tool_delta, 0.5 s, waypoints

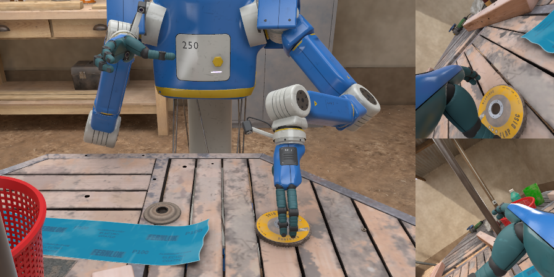R -121 226 824, 76 18 -63, -61 -14 -78, 96, tips 15 -37 106, 21 130 107, 4 130 108. L 144 512 718, 3 100 -3, 6 3 100, 96, tips 15 26 115, 21 -120 115, 4 -120 117. Camera 554, -1 43 90, 100 1 0

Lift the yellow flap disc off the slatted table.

R500500500t500500500i500500500m500500500 L501500529500499499500t500500500i500500500m500500500
